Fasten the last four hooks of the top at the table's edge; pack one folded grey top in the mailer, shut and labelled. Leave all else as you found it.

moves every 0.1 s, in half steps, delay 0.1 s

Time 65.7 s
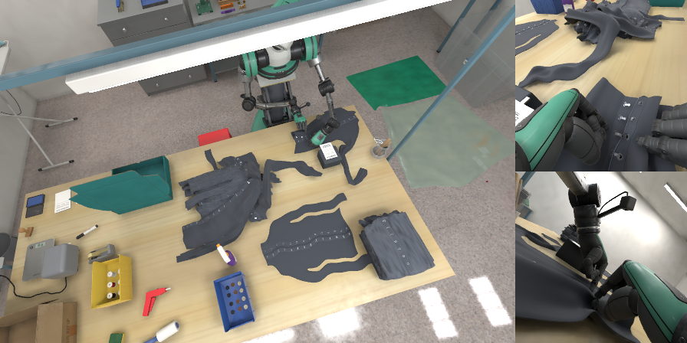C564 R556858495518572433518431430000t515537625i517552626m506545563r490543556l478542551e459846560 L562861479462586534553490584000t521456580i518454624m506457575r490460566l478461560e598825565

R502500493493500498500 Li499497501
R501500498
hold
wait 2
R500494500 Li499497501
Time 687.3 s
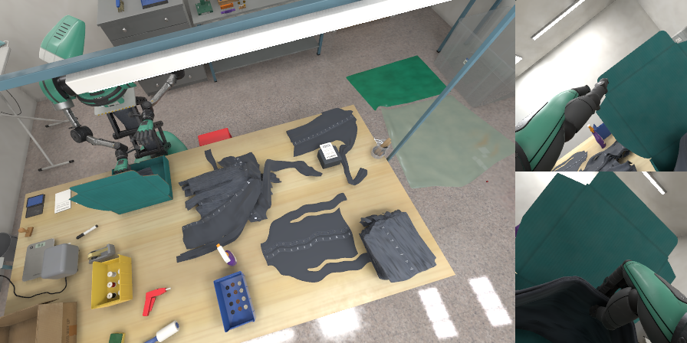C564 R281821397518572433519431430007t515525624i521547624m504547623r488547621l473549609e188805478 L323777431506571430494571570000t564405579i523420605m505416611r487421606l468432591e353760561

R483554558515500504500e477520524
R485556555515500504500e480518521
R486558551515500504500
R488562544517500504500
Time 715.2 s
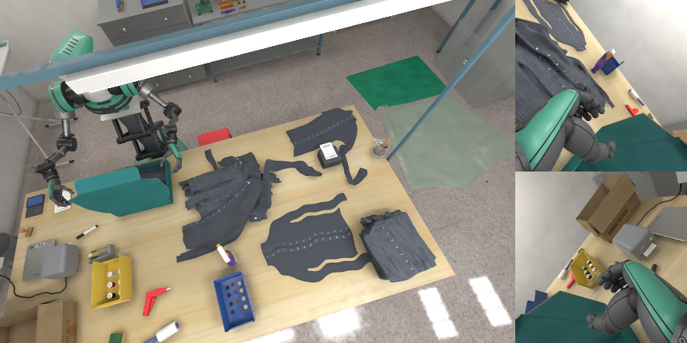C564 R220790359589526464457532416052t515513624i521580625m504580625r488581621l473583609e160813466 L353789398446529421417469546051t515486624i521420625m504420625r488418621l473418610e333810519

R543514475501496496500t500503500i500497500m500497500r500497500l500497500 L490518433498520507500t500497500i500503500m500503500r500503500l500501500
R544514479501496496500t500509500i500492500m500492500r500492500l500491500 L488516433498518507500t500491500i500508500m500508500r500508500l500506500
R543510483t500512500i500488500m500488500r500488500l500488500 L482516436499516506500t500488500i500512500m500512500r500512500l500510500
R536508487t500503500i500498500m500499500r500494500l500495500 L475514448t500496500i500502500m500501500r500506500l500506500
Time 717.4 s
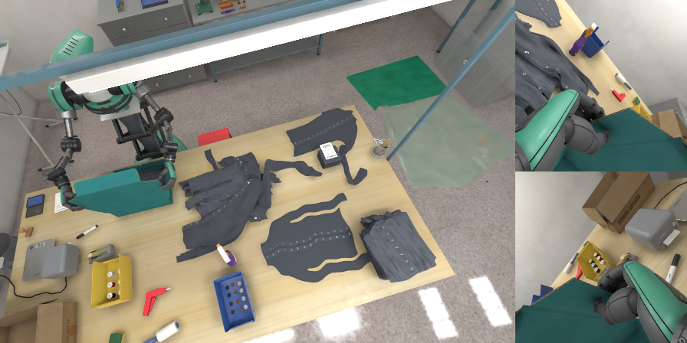C564 R236795352591524467461534415006t516539622i521558623m504563624r488571622l473571609e172810461 L344795376432524431428465560010t516464622i521441623m504436624r488430622l473427609e326800499

Rt501510496i500497499m500496499 Lt501489496i499503499
R499500502500502502500t502512496i499496499m500494499r500496499 L499500504500496498500t502489496i500503499m500502500
R498500519499512506500t502513495i499496498m500494498l500499500 L494500516503486495500t502488496i500503500m500502500
R501500537498524511500t502513495i500495499 L485500530504476491500t502488496m500503500
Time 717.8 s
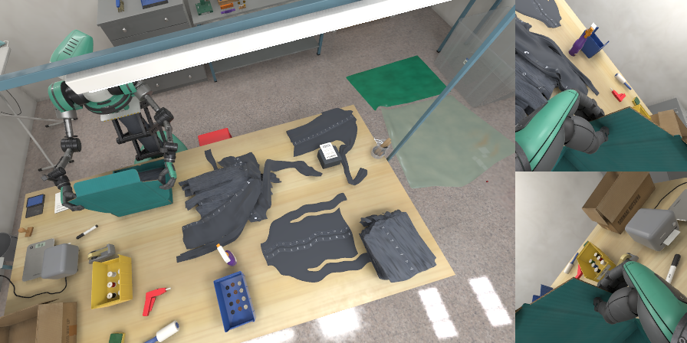C564 R236795352591524467460534415003t515541621i521555623m504562625r488571622l473570609e172810461 L344795376432525431427466559004t515461621i520444622m504437624r488429622l473427609e326801499

R506498548499532513500t502515494i500494498m500493497r500495499 L475498539505470486500t502487495i500504499m500505499
R514498548499532515500t502516493e517522520 L466498539507470486500t502486495i500505498m500506498r500506498l500501500
R523496542508530515500t503516493i499494497m501491496r500493498l500499500e517502502 L462498528514472488500i500506498m500508497
R529496536514526517500i499492497m501490496e519482483 L457496519521474493500i499508497m500509496r500509498
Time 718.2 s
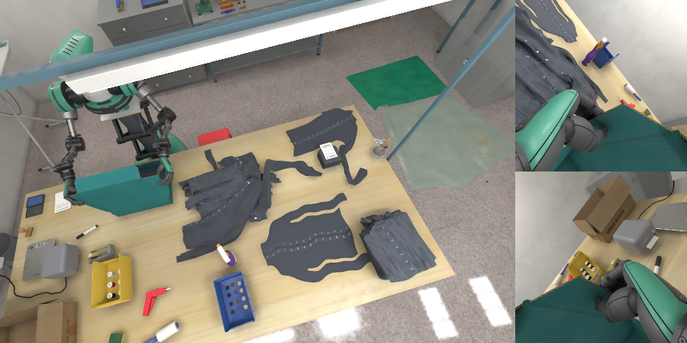C564 R236795358583530453445529422001t515543621i521555623m504563625r487573622l473570609e174816466 L341795382446530422416471547001t515457620i521444623m504436625r488426622l473428609e326809507

R534494531521524518500i500490496m501488495r501491498e523466470 L455496509525476494500t503489495i499509496m500511496l500501500
R540496527521524518500t503514494i500489496r501493498l499499500e528456464 L454496505527476493500t503488495i499511496
R543496523521522520500t503515493i500488495r501494499e536446460 L452498499529478491500t503487494i500512495r501506498
R544496518521520520500t503517492i499487494m500489495r500496499l500499500e542440461 L452498495529478491500t503485493i500513495m501510496l500501500
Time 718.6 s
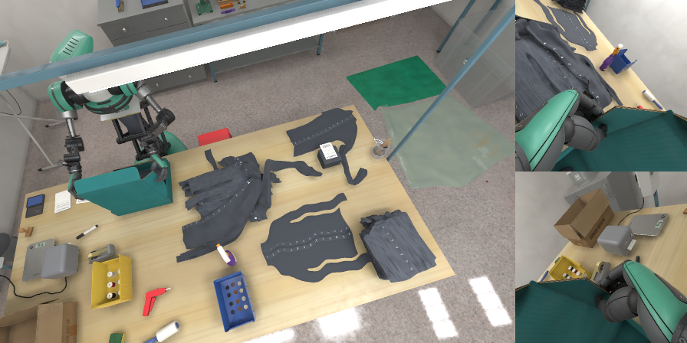C564 R240795364567546441427528438000t516545620i521556624m505562625r488568621l473569609e177811461 L335794386465546418407472524000t515455620i520444623m503437624r487431621l473429609e323809505

R545496514522520521500e547436464 L454500491529480491500t503483492i499514494m501510496r500502500
R541498508517518519500t503519490i498486494r500498500l500498500e546438470 L460500489525484492500i499515494l500501500
R530498505511510512500e531460482 L471500491517490496500t503480490r500501500l500502500
R517500502505502505500t503522489i499484494m500492497r500498500 Lt503479489i499516493m500506497r500502500
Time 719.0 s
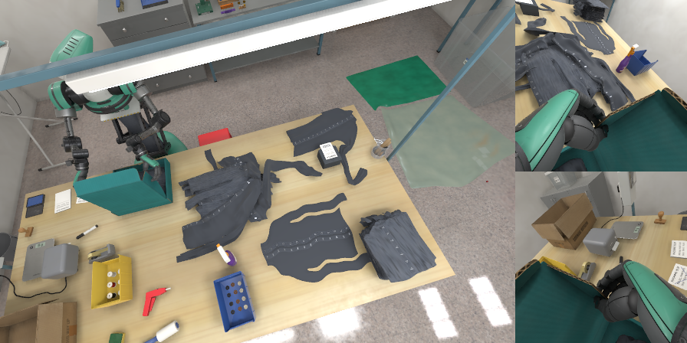C564 R246794367550561439415524453000t516544621i521557623m504559624r488564620l473568609e185799454 L328794386481561423403476505000t516457621i521443624m504441624r488435621l473430609e318804496

Rt503523487i500483493r500498500l500498500 Lt502477488i498517492r500502500
Rt504525487r500498500 Lt502476487r500502500l500502500
Rt503525485i498482492r500498500l500498500 Li500518492m501506497r500503500
R507502511504498501500t502521489i497487495m500494497r500498500l500498500 L489506507504502501500t503480490i501514495m501505498
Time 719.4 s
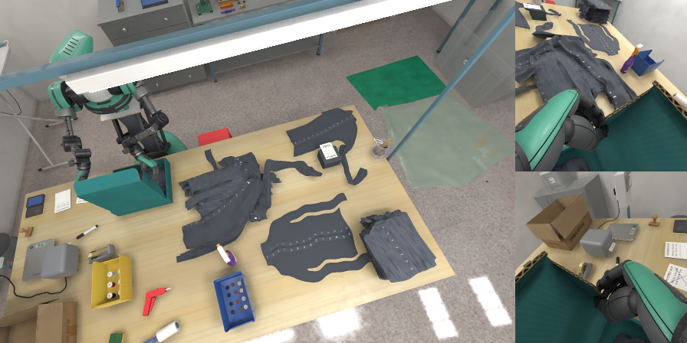C564 R247794367547564439413522456000t517543622i523557624m504558624r488562620l473565609e186797453 L327794385484564425403477502000t516457621i519443623m504442623r488437621l473432609e317803494

R501506529507500504500t500516492i497489496m500496498 L483512525508500498500t502484493i502511496m501504499r500501500l499501500
R497512548505502505500t500513494i497491497 L479518542t502488495i502510497m500503499r500501500
R494522559496502501500t500510495i498492497m500497498l500499500 L478524553497500497500t501490496i500509497m500502499l500501500
R492530562487500497500t500509496 L480530554489502497500t500492496l500502500e517550560
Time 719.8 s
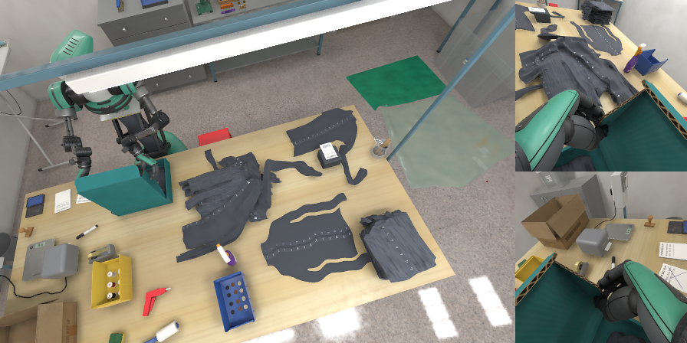C564 R246795372545566440412521458000t516544622i522558624m504558624r488560620l473563609e186798454 L326795390485566426402479500000t516457622i521442624m504441624r488439621l472433609e318805496

R492536562484496494500t500507497m500497499 L480536554483502498500t500492497i500508498m500501500e518552572
R493538557484494494500m501498499l500499500 L484540551482504500500t500493497i500508497
R493542555484494494500t500506497 L484544551482506500500t500494497i500509497m500499500l500502500
R492546553484494492500e449544535 L485548547483506498500
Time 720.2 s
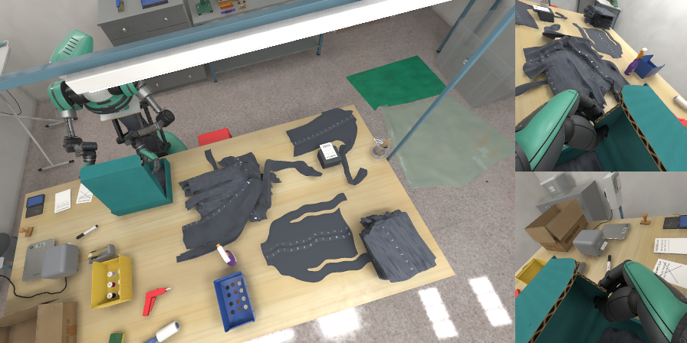C564 R243800382546559434412519456000t516543622i521558624m504559624r488560620l473563609e177809460 L323800400487559421402481502001t516458622i521442624m504442624r488440621l473435609e321815510

R494550551484494492500t501506498e447538538 L484552545483506498500t500494498
R495552548482494492500i500492498m500499500e450534539 L486554543481506498500t500494498i499507498m500501500l500501500
R496554544482494494500e453532542 L485556541481506498500m500501500l500501500
R496556542484494494500t500506498e454528540 L488558536484506500500t499495498i499508497
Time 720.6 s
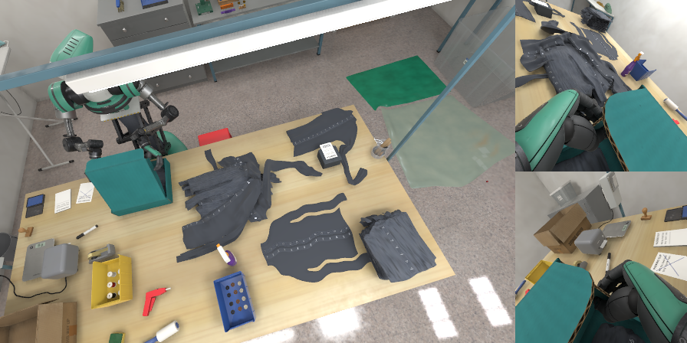C564 R241809392551547428415517451001t516542622i521558624m505558623r488560620l473562609e167817467 L321809411485547413402483508001t516458622i521442624m504441624r488440621l473437609e322823527

R496554536486494493500 L491552529485506499500i499509497l500501500
R499548529488494495500t499507497i499490496m500497499 L491548523490504500500t499494498i499511496m500502500
R499544523493494496500 L492542518492504500500e499504546
R500540516493494496500t499506498 L494540516492504500500
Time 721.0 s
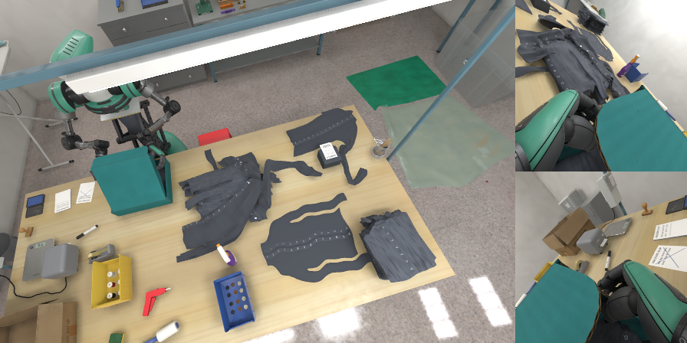C564 R239818399554536424417514447001t517543622i521559625m505559624r488560620l473562609e159821475 L319818418483537409402486512001t516458622i521442624m504441624r488440621l473438609e322826542

R500540516495496497500e486518534 L497540513492506500500
R499542515495496497500e492526545 L497540513494506501500
R499540515495494497500e494528551 L497540511494504501500
R499536513495494497500e494522543 L496534509496504501500
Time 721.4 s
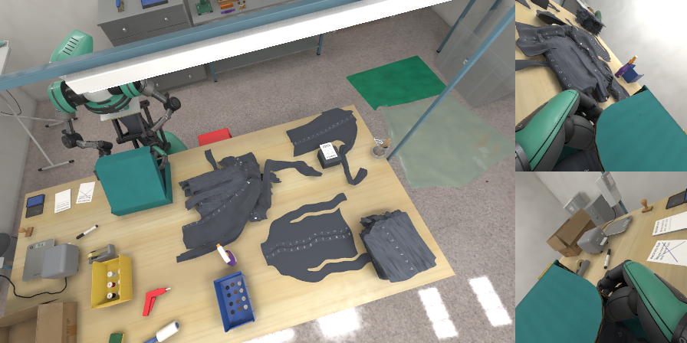C564 R239824402556531423418512445001t516542622i521558624m505559624r488560620l473562609e156825481 L319824421482531407402487515001t516458622i521442624m504441624r488440621l473438609e321827550

L497522503
hold
hold
Rt500505498i499492497m500498499
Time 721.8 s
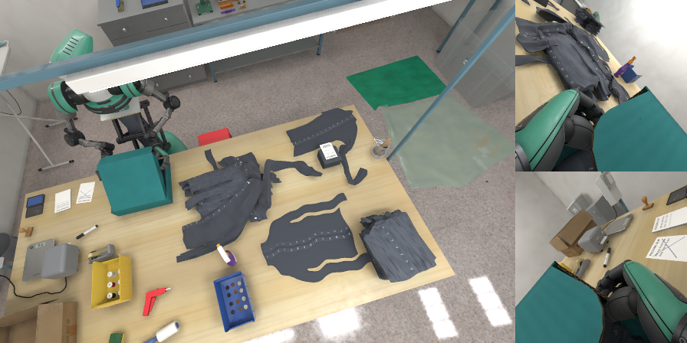C564 R238828404558527423419511443002t516542622i521558624m505559624r488560620l473562609e155827487 L318828423481527406402488517001t515458622i521442624m504441625r488440621l473438609e319828553

Rt500502499i500497499m500499500
Rt500499500i500501500m500501500
Rt500499500i500501500r500502500l500502500
Rt500498500i500501500m500502500r500503500l500503500
Rt500497500i500502500m500502500r500503500l500503500
Rt500495500i500503500m500504500r500504500l500504500
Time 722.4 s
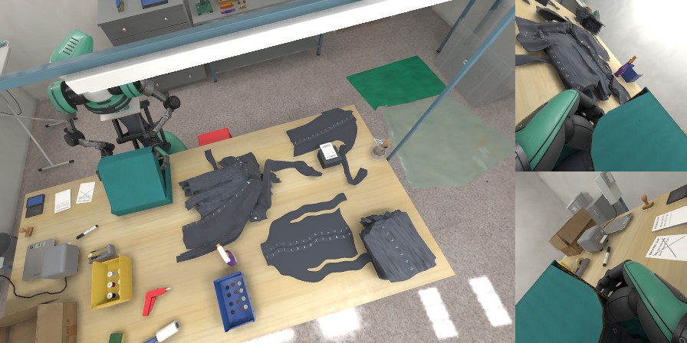C564 R238829404558528424419512442006t516540622i521561625m505561624r488562620l473564609e155827487 L318829423480528406402488517001t515458622i520442624m504442624r488440621l473438609e319827553

Ri500503500m500504500r500501500
Rm500503500
Rm500502500
Ri500500499
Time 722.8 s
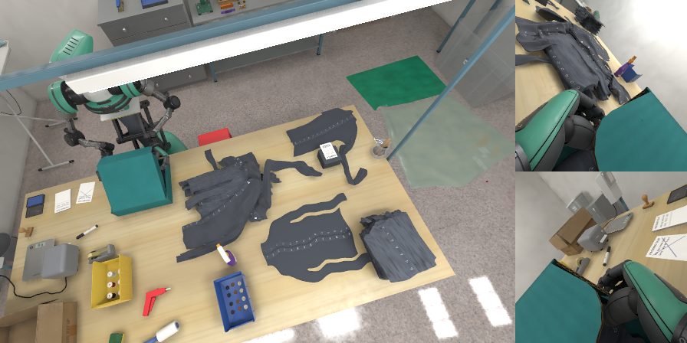C564 R238829404559528424419512442015t516536622i522566625m505566624r488564620l473567609e155827487 L318828422480527406402488517001t516458622i520442624m504442624r488440621l473438609e319827553

Ri500499499 Li500511496l500501500
Ri499498499m500499500
hold
Ri499496500
Rm501498499
hold
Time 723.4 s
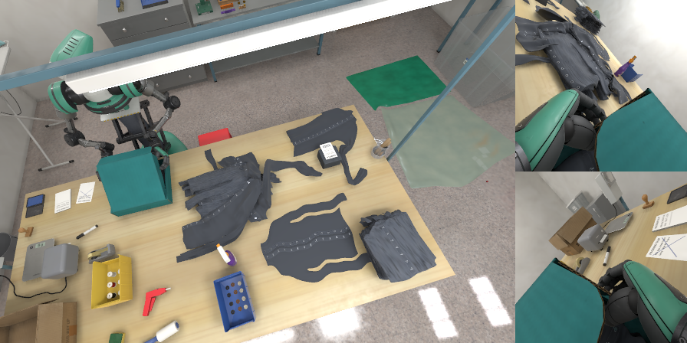C564 R238829404559528424419512442015t516536622i521566624m505566624r488563620l473568609e155827487 L318829422480528406402488517001t516458622i521443624m504442624r488440621l473439609e319827553

Ri500496499m500498500
R499500506m500498500
R495494530
R482486552i500496499
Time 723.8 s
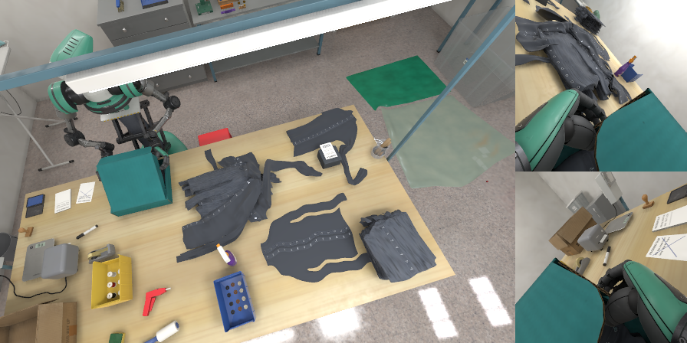C564 R238829405559528424419512442014t516536622i521565625m505565624r488563620l473568609e155827487 L318829422480528406402488517001t516458622i521443624m504442624r488440621l473439609e319827553

R456480556
R429478540t500492501i501501499m499505500r500505501l500505500
R406480511500500502500t499485502i500512501m499512501r500512501l500510500e416474537
R409478489499498506500t499480502i500518501m499516501r500516501l500514500
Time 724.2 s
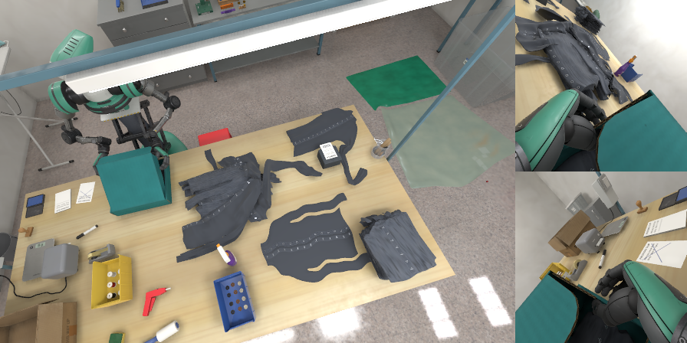C564 R231826414559528424419512442014t516535622i521562624m505565624r488564621l473569609e146827492 L319829422480528406402488517001t516459622i521443624m504442624r488440621l473439609e319827553

R443472487498492519500t499485501m500511501
R484464494499486529500t500491500
R508462500498484535500t500496500
R513462501498484535500r500501500 L500502500
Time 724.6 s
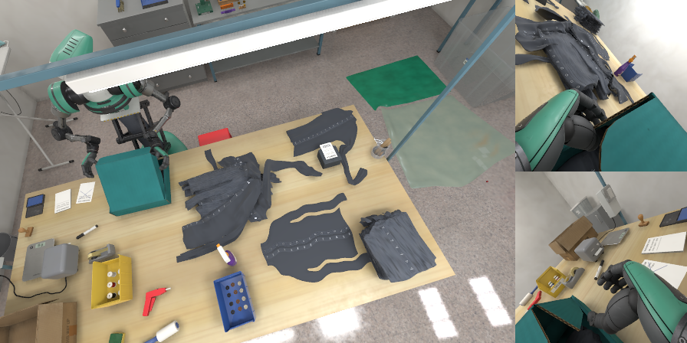C564 R218821413559533426421505439048t515516624i521579625m504580625r488579622l473582609e134820494 L318829422480528406402488517001t516459622i521444624m504442624r488440621l473439609e319827553

R513464503498484535500
R513462501500484533500
R515462503500484535500e501478463
R515462503498484535500e501476461
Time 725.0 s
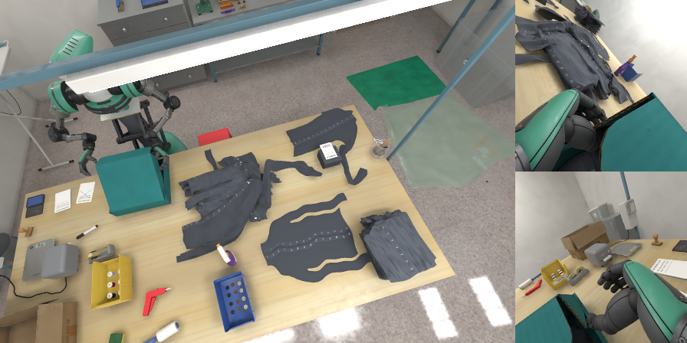C564 R221813413557548434431485429052t515513624i521580625m505580625r488581622l473582609e134817488 L318829422480528406402488517001t516459622i521444624m504442624r488440621l473439609e319827553

R515464503498484535500
R515464501498484533500
R515462501498482533500
R515462503498482535500
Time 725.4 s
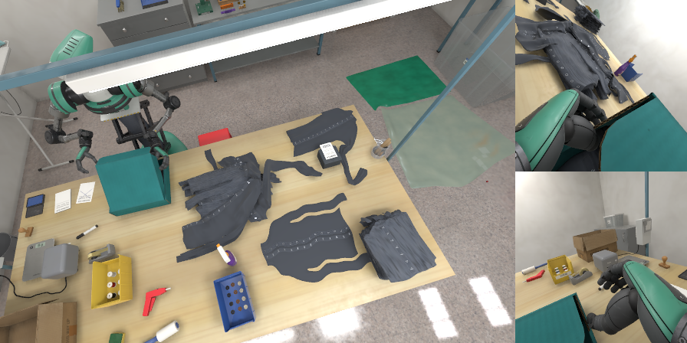C564 R224806414551561439445469423052t515513624i521580625m505580625r488581622l473582609e135813480 L318829422480528406402488517001t516459622i521444624m504442624r488440621l473439609e319827553

R515464503498484535500
R517464502498484535500
R515464503500484535500
R515462503500484535500e517472459
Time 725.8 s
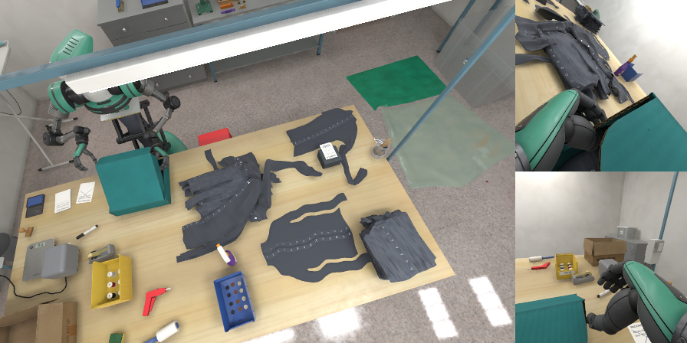C564 R227799414542572444463457417052t515513624i521580625m505580625r488581622l473582609e138809473 L318829422480528406402488517001t516459622i521444624m504442624r488440621l473439609e319827553

R517464502498482533500e519468460
R523466503500482533500
R543476508504480532500
R564484511509478529500e564474449
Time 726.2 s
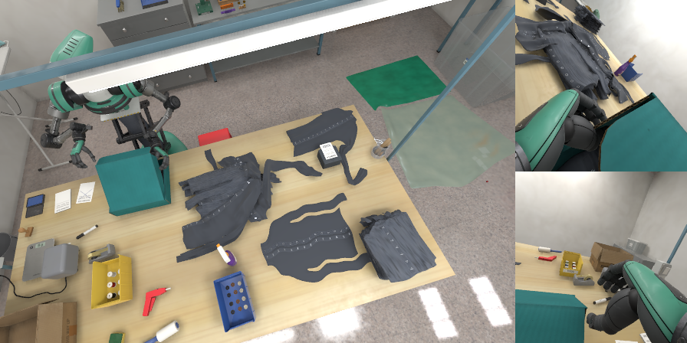C564 R230793415530580449484451414052t515513624i521580625m505580625r488581622l473582609e142803465 L318829422480528406402488517001t516459622i521444624m504442624r488440621l473439609e319828553

R584492515512476526500e576472450
R592494515514476525500e586474454
R595498516516476525500e594478463
R595498516516474525500e593476469
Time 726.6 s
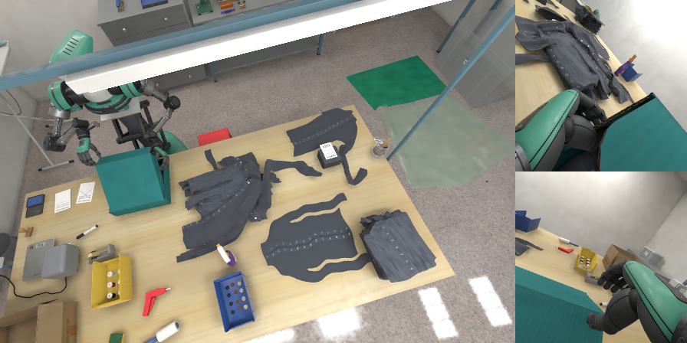C564 R244791418521589459507457410052t515513624i521580625m505580625r488581622l473582609e157798456 L318829422480528406402488517001t516459622i521444624m504442624r488440621l473439609e319827553

R595498516516474523500e593472475
R590506515515476521500 Li499510496m500500501l500501500
R569532512519482518500
R545552506518488514500
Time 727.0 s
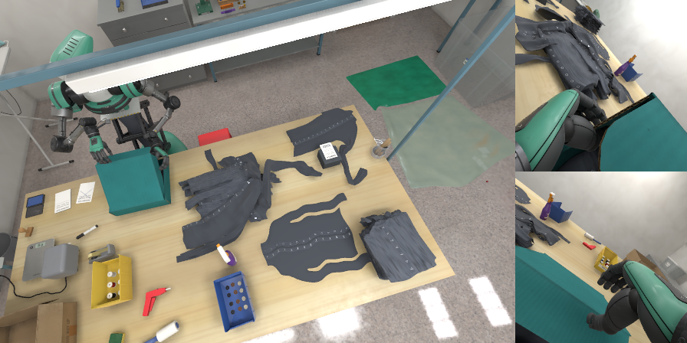C564 R263791422512596473529471409052t515513624i521580625m505580625r488581622l473582609e175793451 L318829422480528406402487517001t516459622i521444624m504442624r488440621l473439609e319828553

R521558501515496509500
R506550499509498504500
R500540498509500502500
R500534498
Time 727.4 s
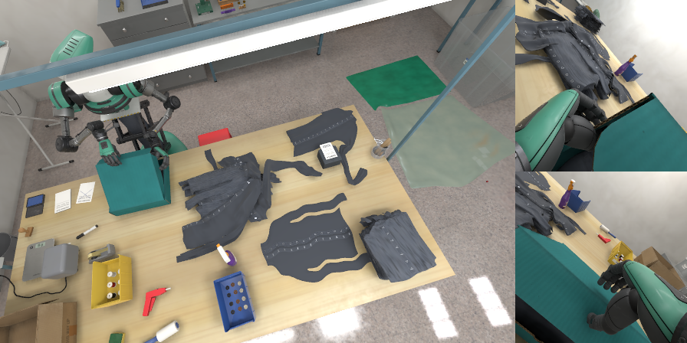C564 R269801423505599484535483408052t514514624i521580625m505580625r488581622l473582609e181795452 L318829422480528406402487517001t516459623i521444624m504442625r488440621l473440609e319828553

R500520498
R500512498i500500501m499500500
hold
hold
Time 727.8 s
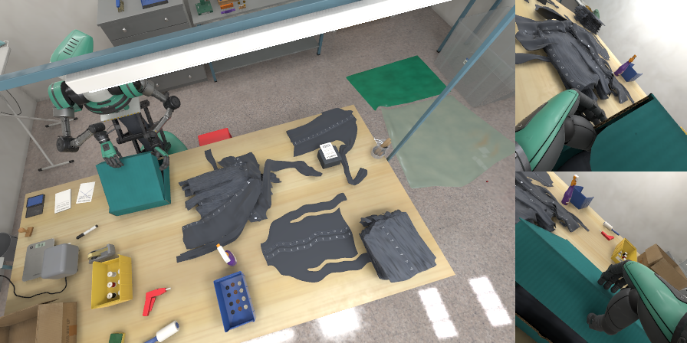C564 R269805423505599486535485408052t514513624i521581625m504581625r488581622l473582609e180797452 L318829422480528406402488517001t515459623i521444624m504442625r488440621l473440609e319828553

Ri500499500 L500500500500500500500t499492498m500501499l500501500
Rt501500501
hold
Ri500499500
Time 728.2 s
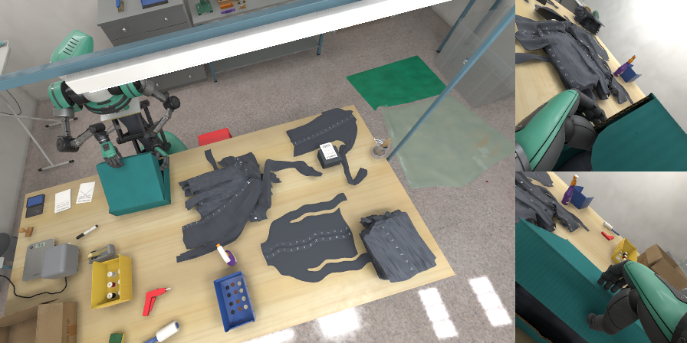C564 R269805423505599486536485408053t514513624i521581625m504580625r488581622l473582609e180797452 L318829422480526406402488517001t515459623i521444624m504442625r488440621l473441609e318828553

Rt501500500i500498500 Lt500491497i499510496m500502500l500501500
Lt500496499i499505499m500501500
Lt500501500i501500500m500500499l500499500
Li501499500m500499500r500499500
Rt501501500m501500500 Lt500502500i500499500m500498500r500498500l500497500
Lt500502500i500498500m500497501r500497500l500497500
Lt501503500i500497500m500496500r500496500l500496500
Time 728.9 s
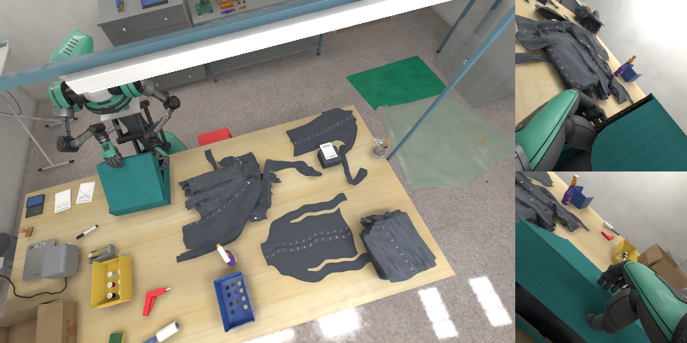C564 R269805423505599486535485408053t515513625i521581625m504580625r488581622l473582609e180797452 L318829422480527406402488517003t514461623i521442624m504441625r488439621l473440609e319828553

Lt501510500i500493500m500495500r500494501l500493500
Lt501512501m500495500r500496501
Ri499497500 Lt501512501i500496501r500499501
Lt501508501i500498501l499499500
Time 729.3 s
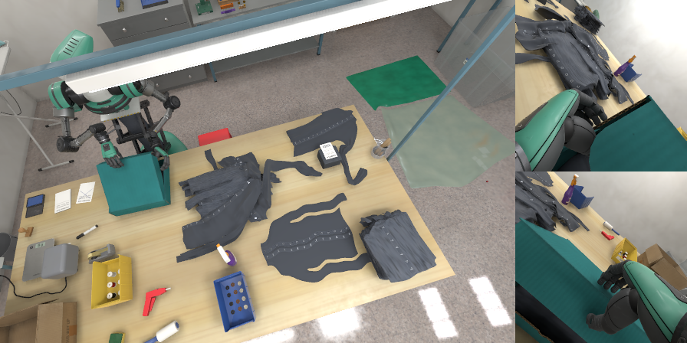C564 R269805423505599486535485408053t515513625i521581625m504580625r488581622l473582609e180797452 L318829422480527406402488518020t515471624i521436625m504435625r488433621l473432609e319828553

Lt501505500
Rt501502500 Lt501502500
Ri500498500 Lt501500500
Lt500497500
Rt500503499 Lt499495500
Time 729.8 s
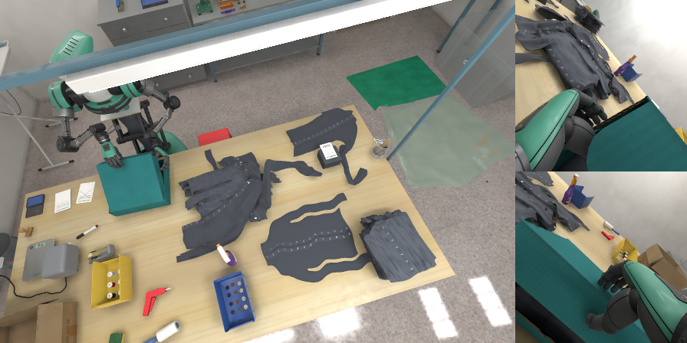C564 R269806423505599486536485408053t515512625i520580626m504580625r488581622l473582609e180797452 L318829422480527406402488518027t516477624i521435625m504434625r488434622l472432609e319828553

hold
Ri501498500
Rt500503500 Lt500498500
L496494517502500500500
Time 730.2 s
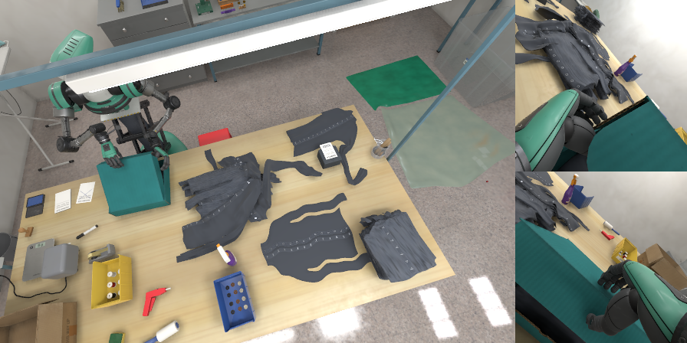C564 R269806423505599486535485408053t516512624i521580626m504580625r488581622l473582609e180797453 L318829422480527406402488517023t515473624i521435625m504434625r488434622l472432609e319828553

Rt500504500 L492486543
Ri500497499 L505480563
L529478569t500501500e532462571
Rt499504500 L561480555r500499500e546448563
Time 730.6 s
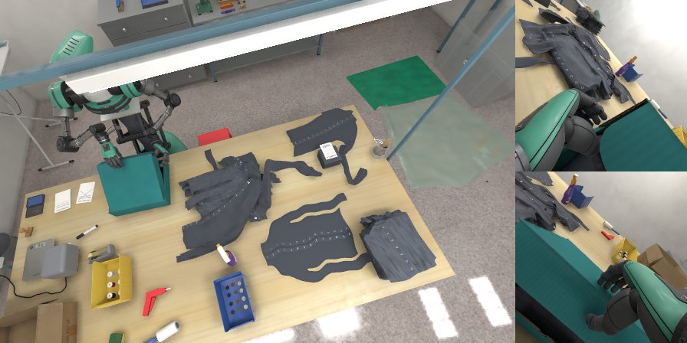C564 R269806423505599486535485408053t516512624i522580626m504580625r488581622l473582609e180797453 L317828428480528406402488517022t515471624i521435625m504434625r488434622l472432609e320826560

Ri499498500 L585480535500502498500e553442547
L579476510504506491500e557444521
Rt499504500 L553470491510512481500e561442497
L530466478512516472500e561442481
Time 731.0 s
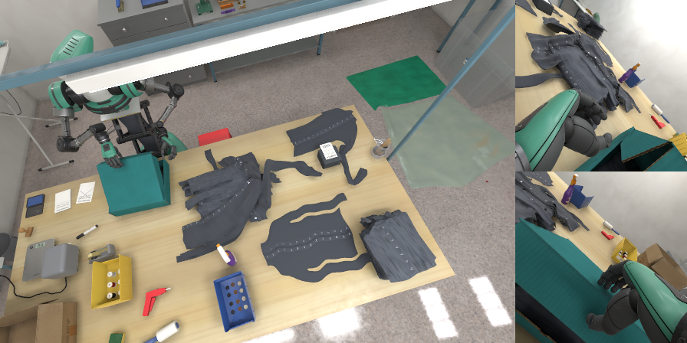C564 R269806423505599486535485408053t515513624i521580625m505580625r488581622l473582609e180797453 L332823437479529407402489519023t515472624i521435625m504434625r488433622l472432609e330815570

Rt499505501 L518466473513516470500e557440474
L512468474513516470500
L510466473513518470500
L508468473513518470500
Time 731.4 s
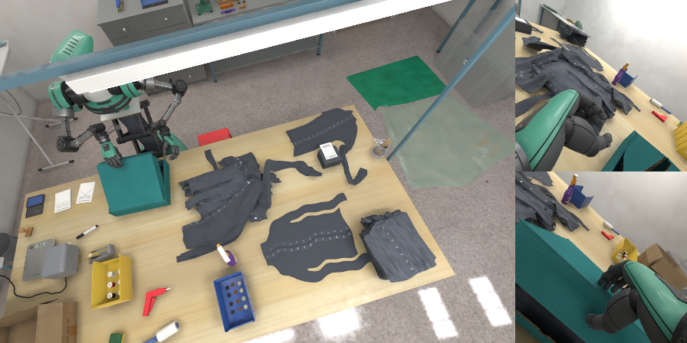C564 R269805423505599486535485408052t515513625i521580625m505580625r488581622l473582609e180797453 L336817433476542412405506529023t515472624i521435625m504434625r488433622l472432609e341803565

L510466473513518470500
Rt499504499 L510468475513516470500
Ri501499501 L510466475513518470500
L510468473513518470500
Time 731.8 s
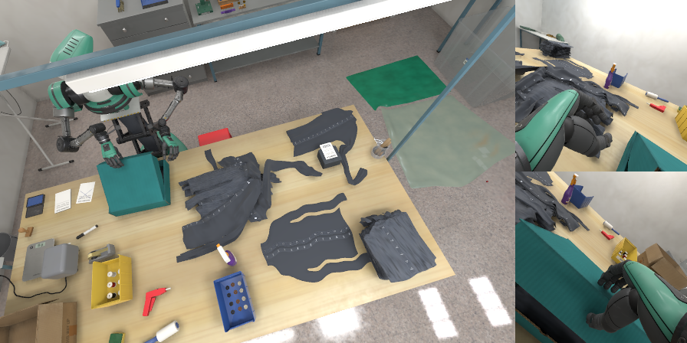C564 R269806423505599486535485408052t515513625i521580625m505580625r488581622l473582609e180797453 L338811428475555420412522542023t515472624i521435625m504434625r488433622l472432609e349792559

L510466473513518470500
L510468473513516470500
L510466475511516470500
Ri500500499 L510468475511516470500
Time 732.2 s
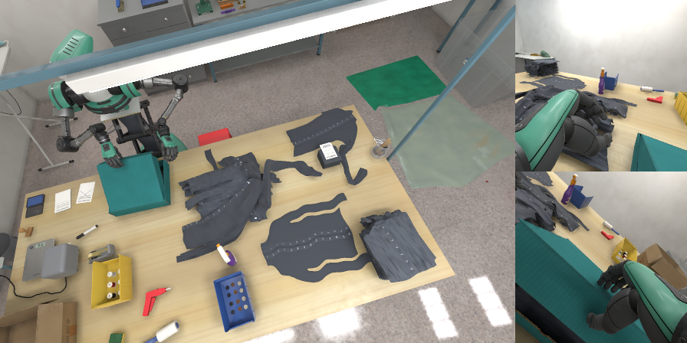C564 R268806423505599486535485408052t515513625i521580626m505580625r488581622l473582609e180797453 L340806424478565427422533553023t515472624i521435625m504434625r488433622l472432609e352784554

Rt499504499 L510468473513518470500
L510468473513518470500
L508468473513518470500
L507472478512516474500
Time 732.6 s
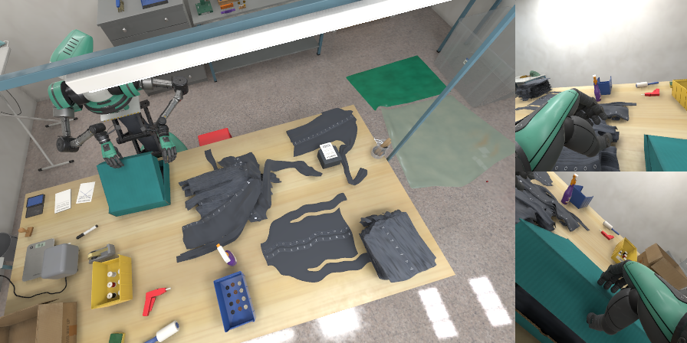C564 R268806423505599486535485408052t515514624i521580625m505580625r488581622l473582609e180797453 L343799418485576437439543567023t515472624i521435625m504434625r488433622l472432609e353783548

Ri499500500 L505476480509512477500
L503486489505508486500
Rt499503500
Ri500499501
